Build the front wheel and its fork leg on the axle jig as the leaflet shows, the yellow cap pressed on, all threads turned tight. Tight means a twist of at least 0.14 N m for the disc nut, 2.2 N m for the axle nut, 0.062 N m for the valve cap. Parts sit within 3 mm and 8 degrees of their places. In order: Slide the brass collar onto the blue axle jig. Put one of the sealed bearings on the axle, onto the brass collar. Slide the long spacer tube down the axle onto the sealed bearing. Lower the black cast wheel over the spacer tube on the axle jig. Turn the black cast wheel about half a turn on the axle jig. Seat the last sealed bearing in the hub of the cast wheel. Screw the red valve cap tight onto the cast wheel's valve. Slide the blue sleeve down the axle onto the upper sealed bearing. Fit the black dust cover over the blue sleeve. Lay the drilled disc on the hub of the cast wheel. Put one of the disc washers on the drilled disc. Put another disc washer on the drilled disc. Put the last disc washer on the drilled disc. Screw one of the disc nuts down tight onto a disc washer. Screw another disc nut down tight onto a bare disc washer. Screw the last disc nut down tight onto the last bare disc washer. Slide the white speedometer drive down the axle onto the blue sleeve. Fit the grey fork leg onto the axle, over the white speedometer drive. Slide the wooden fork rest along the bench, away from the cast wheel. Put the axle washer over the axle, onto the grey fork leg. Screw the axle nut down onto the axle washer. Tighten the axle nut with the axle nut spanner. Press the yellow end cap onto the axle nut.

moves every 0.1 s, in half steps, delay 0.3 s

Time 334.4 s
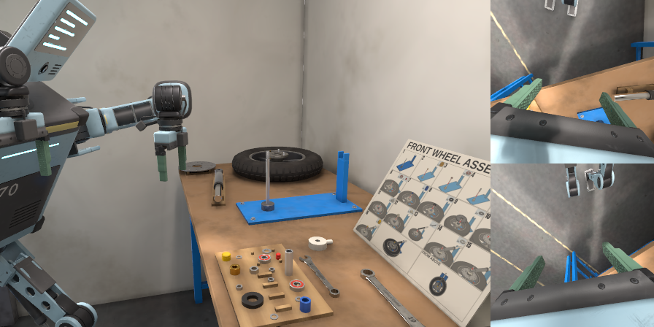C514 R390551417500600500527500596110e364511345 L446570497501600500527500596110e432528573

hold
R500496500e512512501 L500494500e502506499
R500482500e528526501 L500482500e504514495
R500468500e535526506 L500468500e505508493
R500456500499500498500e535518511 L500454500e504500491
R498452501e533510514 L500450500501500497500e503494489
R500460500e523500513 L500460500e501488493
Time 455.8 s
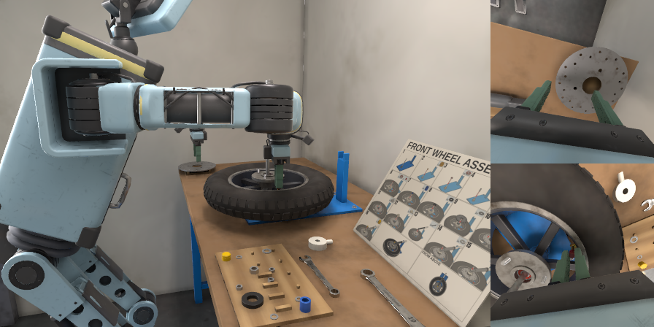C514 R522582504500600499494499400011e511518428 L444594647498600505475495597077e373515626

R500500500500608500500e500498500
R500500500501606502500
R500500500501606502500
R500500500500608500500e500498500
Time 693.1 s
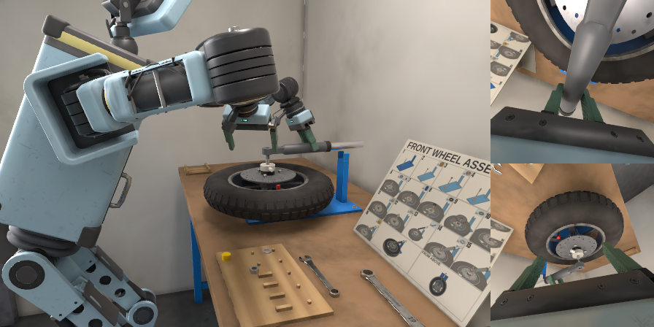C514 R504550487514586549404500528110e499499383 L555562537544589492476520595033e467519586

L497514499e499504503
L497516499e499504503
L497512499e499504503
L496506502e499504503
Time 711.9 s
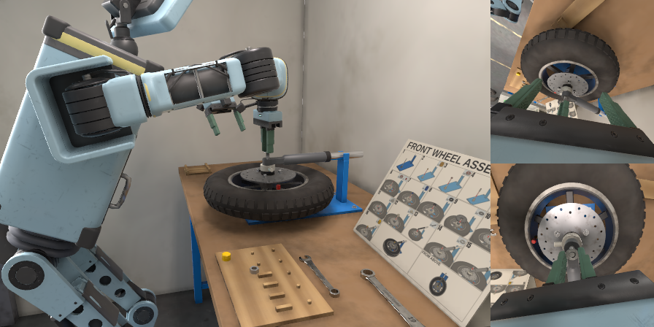C514 R516561529501600500460500591023e505501452 L486550559536586463572500569110e407516628

R500518500
R500516500
R500510500
R500506500
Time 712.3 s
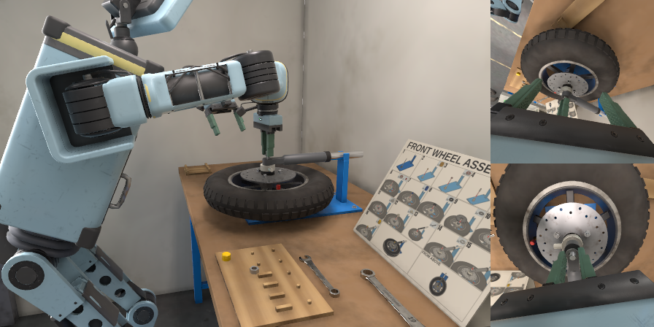C514 R516565529501600500460500592023e505502452 L486550559536586463572500569110e407516628

R500502500
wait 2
R500500500500500500510
R500500500500500500507
hold
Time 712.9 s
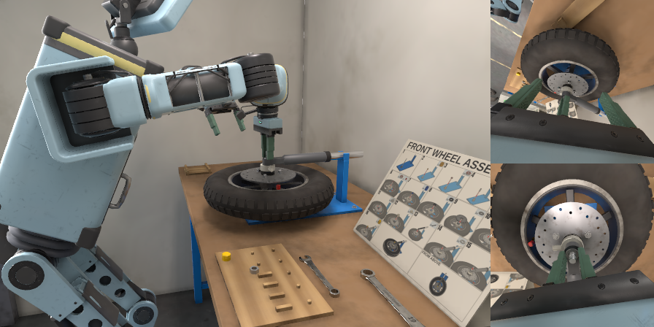C514 R516566529501600500460500591023e505503452 L486550559536586463572500569110e407516628

hold
hold
hold
R500488500e497486504
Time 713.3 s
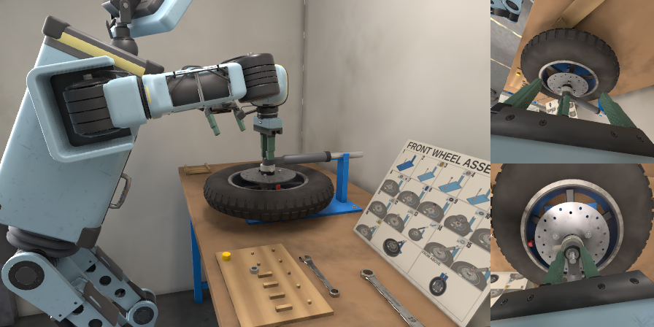C514 R516566529501600500460500591030e505503452 L486550559536586463572500569110e407516628

R499474498
R499458489500496500500
R498454474500488500500
R493468449500476500500
R489494424500466500500
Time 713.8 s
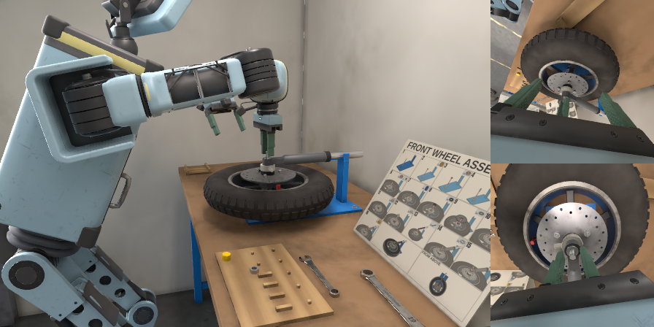C514 R516563528501600500459501591030e505501452 L486550559536586463572500569110e407515628

R487520412500460500500e517500409
R485536408500458500500
R485542408500458500500
R485544408498458501500
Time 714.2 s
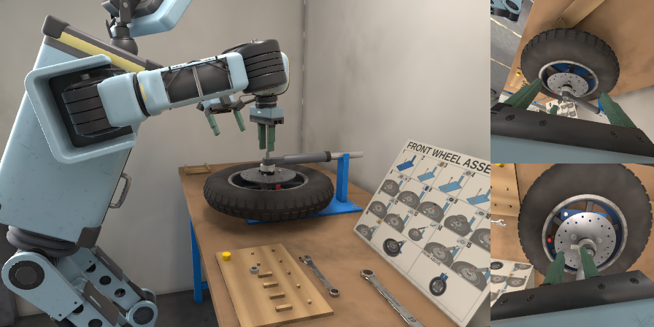C514 R514558515501600501441500581030e508498440 L486550559536586463572500569110e407515628

R487544407498458501500
R487544407498458501500e492518413
R487546407500458500500e486516414
R485546408500458500500
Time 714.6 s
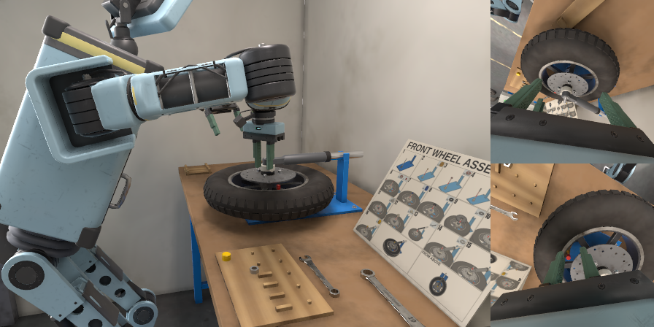C514 R511567495501600501418501558030e510501420 L486550559536586463572500569110e407515628

R485548408498460501500
R486548410497460499500
R486548410499460498500
R486550410500460500500e459520420
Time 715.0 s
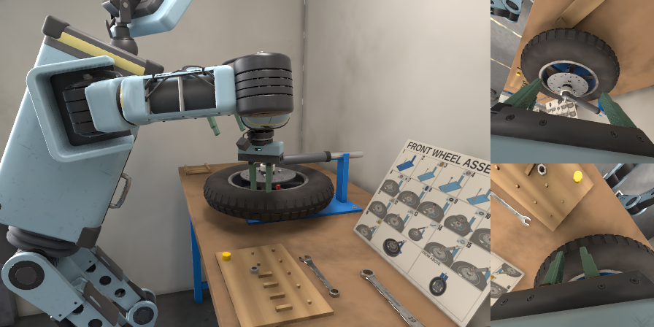C514 R508578474500600501404500529030e507506400 L486550559536586463572500569110e407515628

R488550409498458501500e456516426
R487550412498458501500e452518426
R486548414499460498500e447520431
R487544421499464498500e447516440
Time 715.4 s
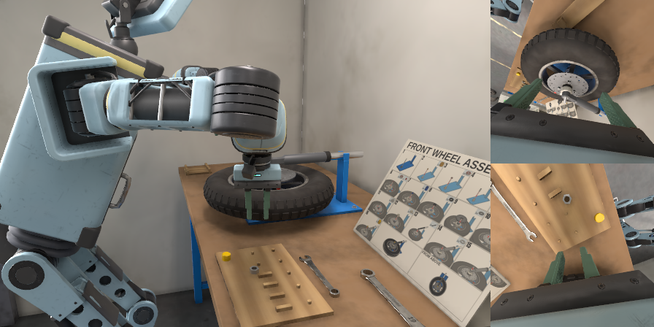C514 R505589454500600501400500498030e500512382 L486550559536586463572500569110e407515628

R492532438498474501500
R494522460498482501500
R498510483
hold
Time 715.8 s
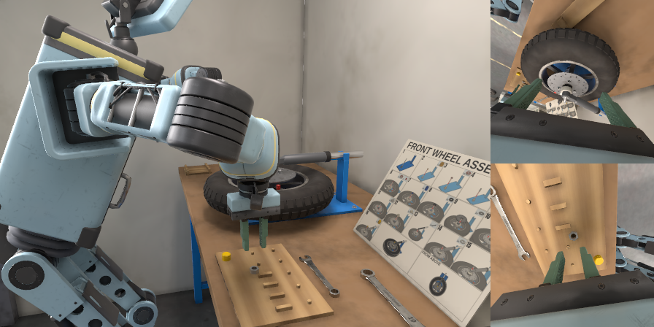C514 R503599436500600501405500470030e489516366 L486550559536586463572500569110e407515628

hold
R500500500
hold
hold
hold
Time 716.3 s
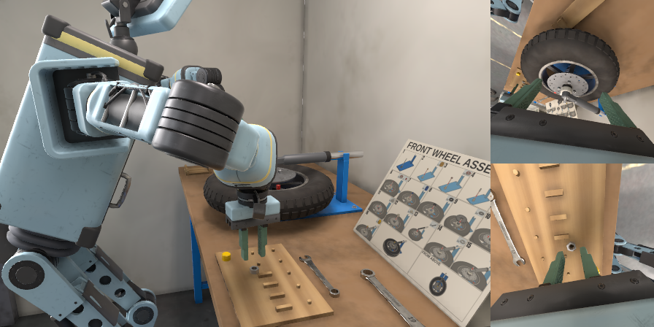C514 R502601433500600500407500464030e485517363 L486550559536586463572500569110e407515628

R500508500
R502516499
R503526501
R503532501
R502528499
R500522500
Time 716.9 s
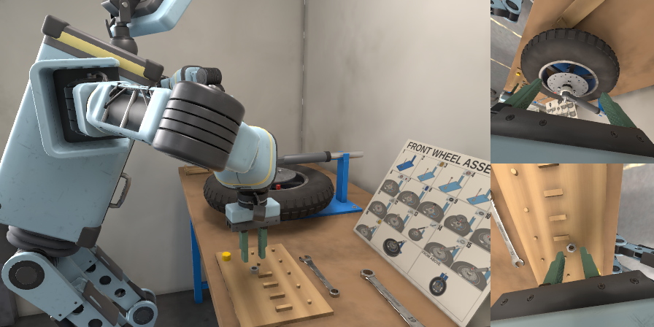C514 R503602433500600500407500465030e485517363 L486550559536586463572500569110e407515628

R500514500
R500510500
hold
hold
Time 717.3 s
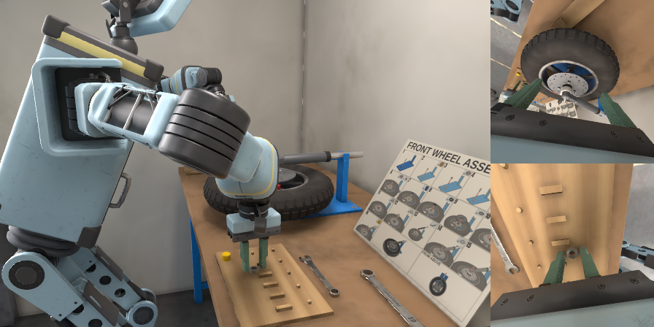C514 R503608433500600500406500465030e487520365 L486550559536586463572500569110e407515628

R500498500500500500470
hold
R500500500
hold
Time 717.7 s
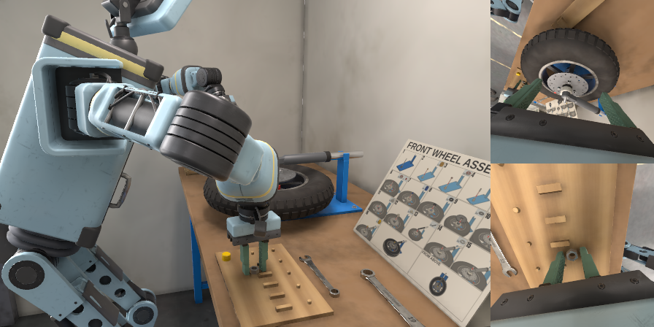C514 R503610433500600500406500465030e487520365 L486550559536586463572500569110e407515628

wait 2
R501488502500498500500
R501476506500496500500
R504460525500488500500
R506450545500476500500e528474528
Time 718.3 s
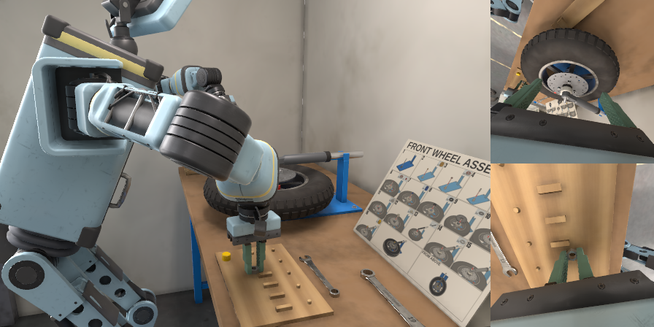C514 R503610433500600500406500465018e487520365 L486550559536586463572500569110e407515628

R511448567500464500500
R512450582498458501500
R513450588500456500500
R513450588500454500500
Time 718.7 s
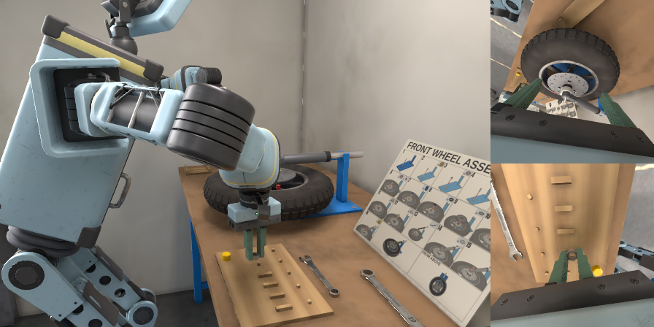C514 R504601438500600500411500455018e490517368 L486550559536586463572500569110e407515628

R512452586500454500500
R512452586502454499500e534470577
R513452588502454499500e530468582
R513452588500454500500
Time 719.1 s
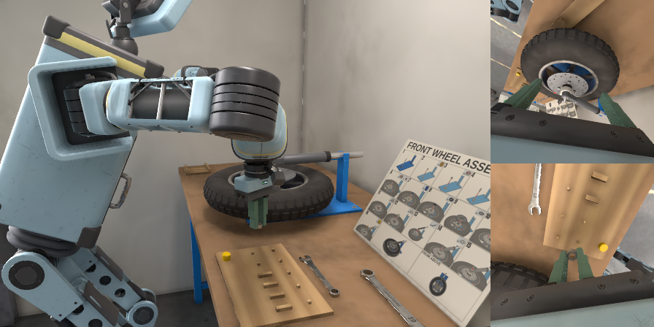C514 R506590456500600499431499428018e501511383 L486550559536586463572500569110e407515628

R512454586500454500500
R515452587502454499500
R515454587502454499500
R513454588500454500500e506478583
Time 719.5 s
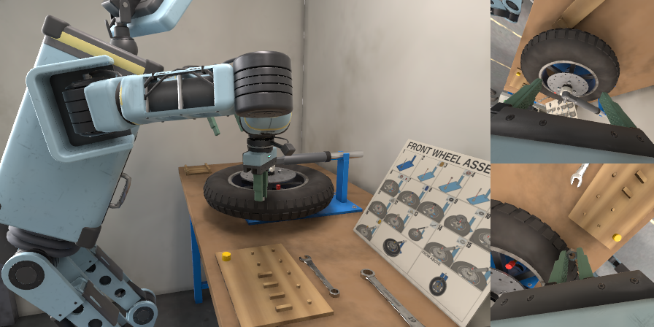C514 R509580476500600499460499408018e508505401 L486550559535586463572500569110e407515628

R513454588500452500500
R513454588502452499500
R513456588502454499500
R515454587500454500500
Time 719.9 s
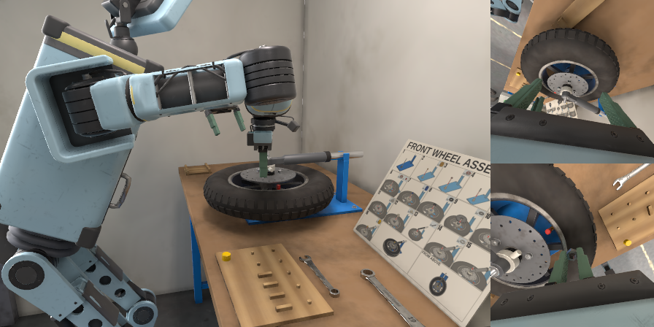C514 R511569495500600499495499400018e510501419 L486550559536586463572500569110e407515628

R513456584500454500500
R512460578502458499500e480488577
R509470559501470497500e480488560
R505480536501480497500e487494539
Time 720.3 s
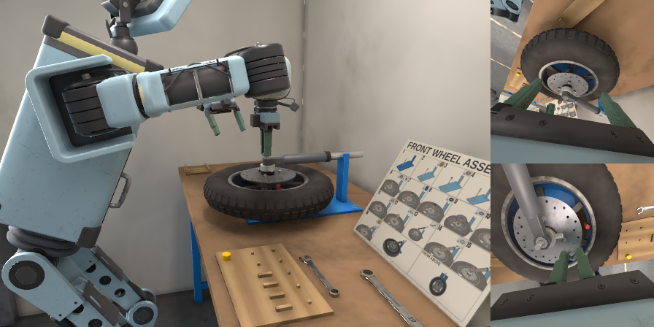C514 R514559515499600499531499405018e508500438 L486550559535586463572500569110e407515628

R504490516502490499500e493494517
R502500504e498498505
Re501502502
hold
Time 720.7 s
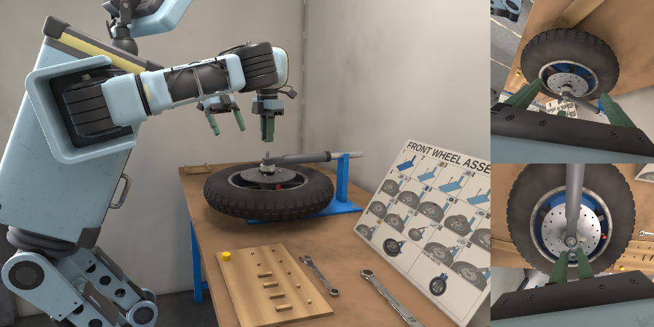C514 R515552529500600499553499415018e504498452 L486550559536586463572500569110e407515628

hold
hold
hold
R500508500
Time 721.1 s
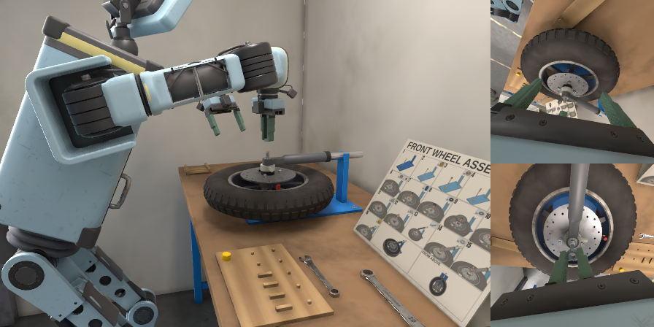C514 R516552529500600499554499416018e504498453 L486550559535586463572500569110e407516628

R500516500
R500526500498500501500
R502532499
R500528500
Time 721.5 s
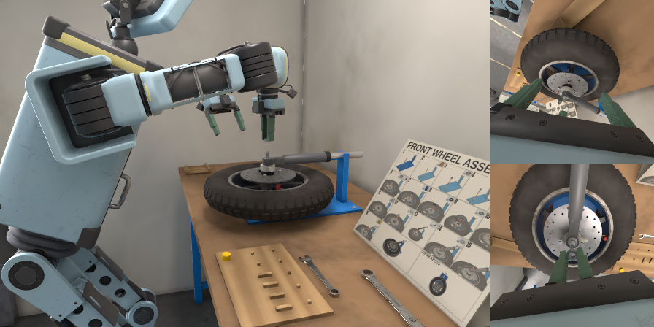C514 R516552529500600500554500416018e504498452 L486550559536586463572500569110e407516628

R499522498
R500518500
R500516500
R500514500
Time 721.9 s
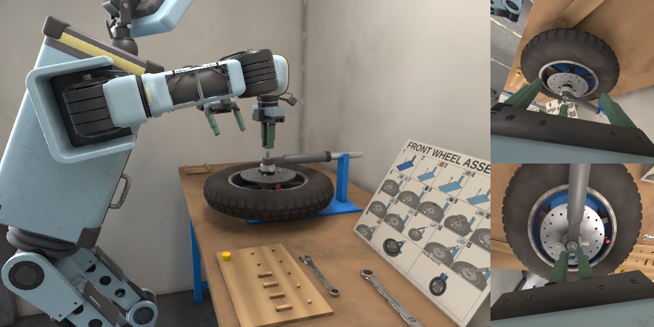C514 R516558529500600499554499416018e505501453 L486550559536586463572500569110e407516628

R500512500
R500510500
R500508500
hold
